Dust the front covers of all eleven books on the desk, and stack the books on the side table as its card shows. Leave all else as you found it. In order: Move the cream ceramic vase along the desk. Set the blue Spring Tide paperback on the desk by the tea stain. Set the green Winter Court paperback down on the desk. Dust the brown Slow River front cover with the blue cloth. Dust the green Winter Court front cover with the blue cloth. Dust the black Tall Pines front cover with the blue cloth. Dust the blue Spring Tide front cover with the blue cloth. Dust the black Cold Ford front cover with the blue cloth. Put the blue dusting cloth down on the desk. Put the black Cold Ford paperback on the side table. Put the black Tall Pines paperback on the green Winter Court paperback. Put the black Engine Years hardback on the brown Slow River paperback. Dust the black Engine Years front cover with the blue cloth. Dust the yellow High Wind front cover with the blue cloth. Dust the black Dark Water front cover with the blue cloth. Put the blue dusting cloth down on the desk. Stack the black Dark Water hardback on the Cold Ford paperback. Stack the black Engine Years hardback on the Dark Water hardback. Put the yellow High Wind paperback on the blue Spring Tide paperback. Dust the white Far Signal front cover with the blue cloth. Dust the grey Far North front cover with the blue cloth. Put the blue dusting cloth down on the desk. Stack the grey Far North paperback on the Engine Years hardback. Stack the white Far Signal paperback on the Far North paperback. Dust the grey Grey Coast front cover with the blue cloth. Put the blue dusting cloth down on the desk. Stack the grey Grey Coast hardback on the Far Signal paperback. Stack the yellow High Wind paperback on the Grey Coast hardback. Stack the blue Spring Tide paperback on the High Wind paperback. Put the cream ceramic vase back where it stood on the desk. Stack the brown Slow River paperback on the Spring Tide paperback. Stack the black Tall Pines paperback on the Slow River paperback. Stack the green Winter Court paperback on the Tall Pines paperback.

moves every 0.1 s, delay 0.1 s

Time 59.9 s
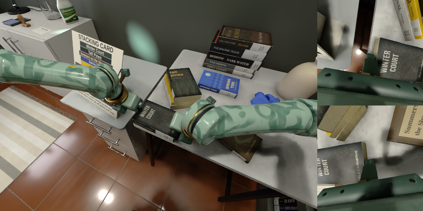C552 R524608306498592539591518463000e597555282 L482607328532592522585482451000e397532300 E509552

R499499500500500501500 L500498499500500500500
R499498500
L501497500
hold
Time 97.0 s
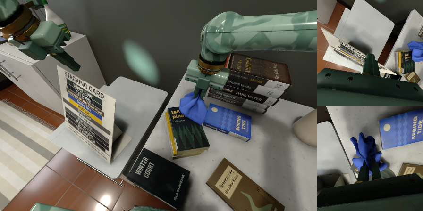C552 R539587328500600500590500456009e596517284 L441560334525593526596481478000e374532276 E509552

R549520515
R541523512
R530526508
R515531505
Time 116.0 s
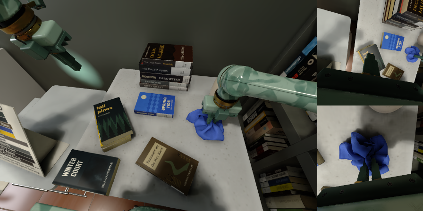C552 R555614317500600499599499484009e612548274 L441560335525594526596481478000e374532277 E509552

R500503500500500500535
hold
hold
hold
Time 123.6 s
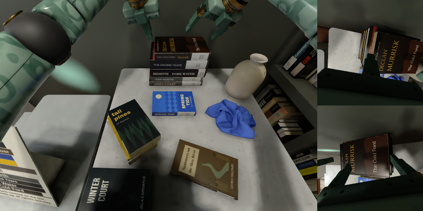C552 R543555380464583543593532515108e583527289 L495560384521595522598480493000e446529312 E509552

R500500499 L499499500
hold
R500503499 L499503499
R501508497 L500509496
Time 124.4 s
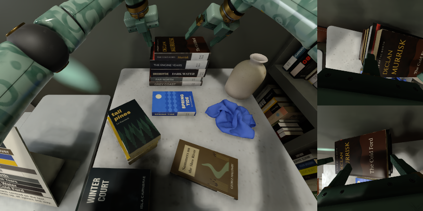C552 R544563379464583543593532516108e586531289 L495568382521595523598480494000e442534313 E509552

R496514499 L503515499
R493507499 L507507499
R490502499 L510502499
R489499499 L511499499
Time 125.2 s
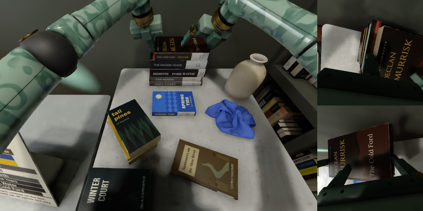C552 R541568380468584544595529513110e585534289 L498573383519595523598482495000e446536313 E509552

R483497497
hold
hold
R484491497 L513493496
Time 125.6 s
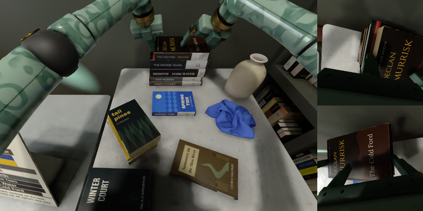C552 R541569380469584544595528512110e585534290 L498573383518596523598483496000e446536313 E509552

R486486497 L512488496
R487481496 L511482495
R488481496 L510481495
R488487497 L510486495
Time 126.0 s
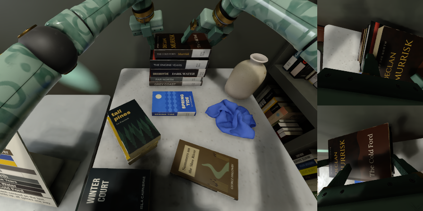C552 R541564379469584544595529513110e585532289 L498569383518596523598483496000e447534313 E509552

hold
hold
hold
hold
Le500494500
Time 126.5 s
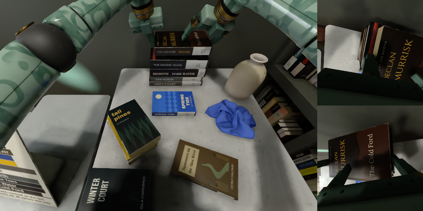C552 R541562379468584544595529513110e584531289 L498568383518596523598483496000e447533312 E509552

Le498489500
L510495497e498486500
Le498487499
Le499487499
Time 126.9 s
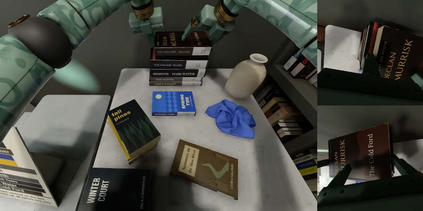C552 R541563379468584544595529513110e585531289 L498568383518596523598483495000e446530312 E509552

Le499488499
hold
hold
hold
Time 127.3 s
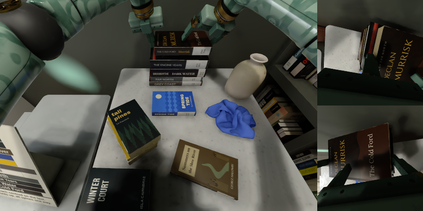C552 R541562379468584544595529513110e585531289 L498568383518596523598483495000e445525312 E509552

hold
hold
B499501500
B498502500
B497503499
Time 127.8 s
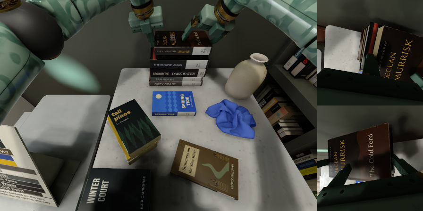C552 R541562379468584544595529513110e585531289 L498568383518596523598483495000e445525312 E509552

B496504499
B495504499
B494505498
B493506498
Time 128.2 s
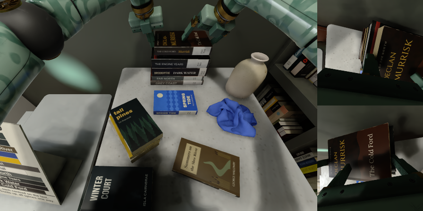C552 R541562379468584544595529513110e585531290 L498568383518596523598483495000e445525312 E509552

B492507498
B492507498
B492507498
B492507499
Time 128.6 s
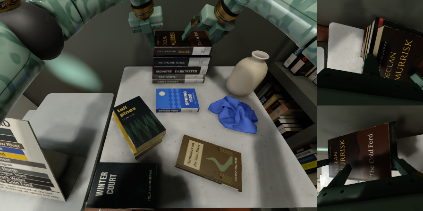C552 R541562379468584544595529513110e585531290 L498567383518596523598483495000e445525312 E509552

B493507499
B493506498
B493506498
B494505498
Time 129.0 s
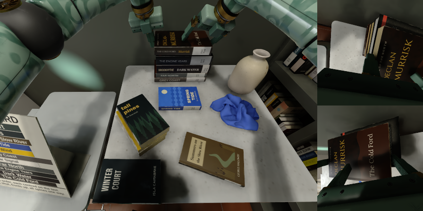C552 R541562379468584544595529513110e585531290 L498568383518596523598482495000e445525312 E509552

B495505499
B496504499
B497502499
B498501500
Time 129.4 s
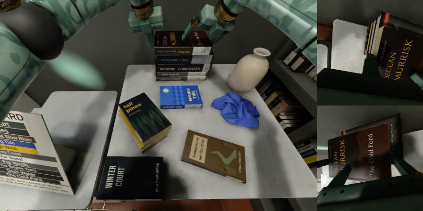C552 R541562379468584544595529513110e585531289 L498568383518596523598482495000e445525312 E509552

hold
B499501500
B498502500
B497503499
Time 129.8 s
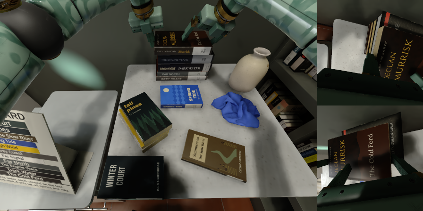C552 R541562379468584544595529513110e585531289 L498568383518596523598483495000e445525312 E509552

B496504499
B495505499
B494505498
B493506498
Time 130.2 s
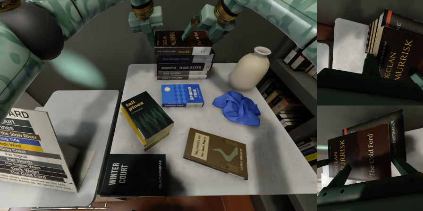C552 R541562379468584544595529513110e585531290 L498568383518596523598483495000e445525312 E509552

B493506498
B492507498
B492507498
B492507498
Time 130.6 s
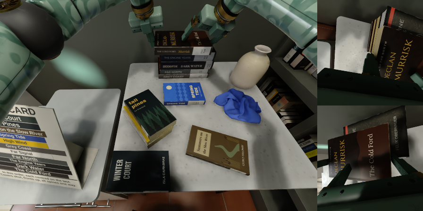C552 R541562379468584543595529513110e585531290 L498568383518596523598483495000e445525312 E509552

B492507499
B493507499
B493506498
B494505498
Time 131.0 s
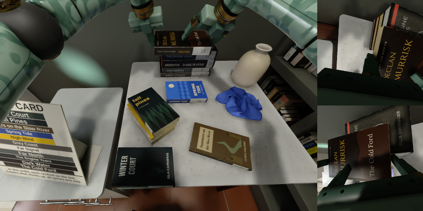C552 R541562379468584544595529513110e585531290 L498567383518596523598482495000e445525312 E509552

B495504499
B496504499
B497503499
hold
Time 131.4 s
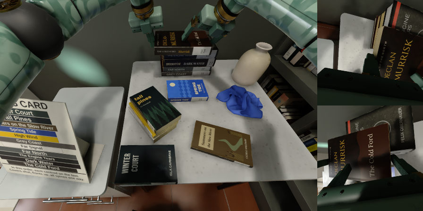C552 R541562379468584544595529513110e585531289 L498568383518596523598483495000e445525312 E509552

hold
B498501500
B497502500
B496504499
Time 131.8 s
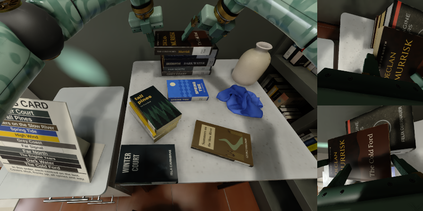C552 R541563379468584543595529513110e585531289 L498568383518596523598483495000e445525312 E509552

B495505499
B494505498
B493506498
B493507498
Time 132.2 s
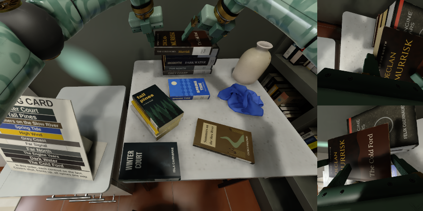C552 R541562379468584544595529513110e585531290 L498568383518596523598482495000e445525312 E509552

B492507499
B492506499
B493506498
B494506498
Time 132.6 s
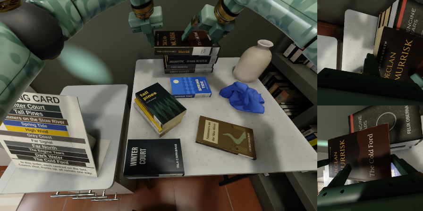C552 R541562379468584544595529513110e585531290 L498567383518596523598482495000e445525312 E509552

B495505499
B496503499
B497502499
hold
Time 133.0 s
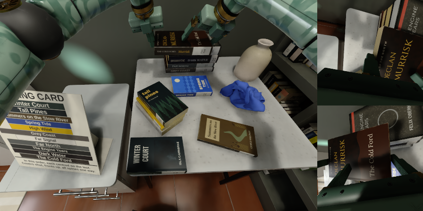C552 R541562379468584544595529513110e585531290 L498568383518596523598482495000e445525312 E509552

B500501500
B500502500
B499504499
B498505499
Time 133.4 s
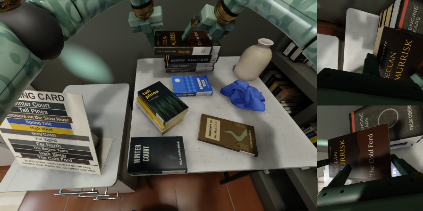C552 R541562379468584544595529513110e585531289 L498568383518596523598483495000e445525312 E509552

B498507499
B498508498
B498509498
B498509498
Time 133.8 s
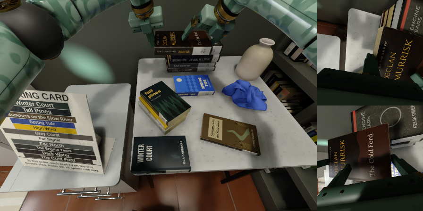C552 R541562379468584544595529513110e585531289 L498568383518596523598482495000e445525312 E509552

B498510498
B497510498
B497510498
B498510498
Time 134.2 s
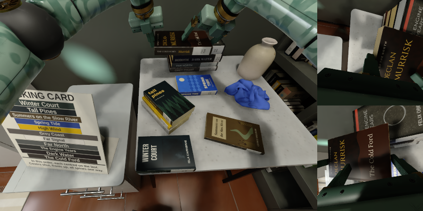C552 R541562379468584544595529513110e585531289 L498568383518596523598482495000e445525312 E509552

B498510498
B498509498
B498507498
B498506498
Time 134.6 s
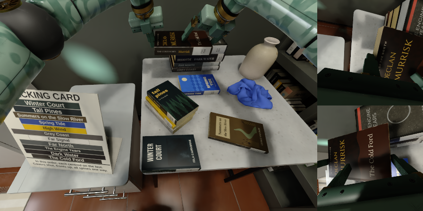C552 R541562379468584544595529513110e585531289 L498568383518596523598482495000e445525312 E509552

B498505499
B499504499
hold
hold
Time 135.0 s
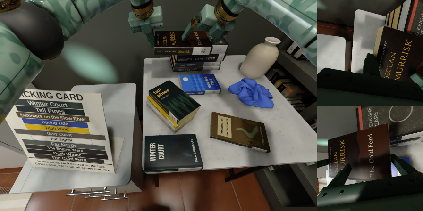C552 R541562379468584544595529513110e585531289 L498567383518596523598482495000e445525312 E509552

B500501500
B499503500
R487496497 B499505499
B498506499
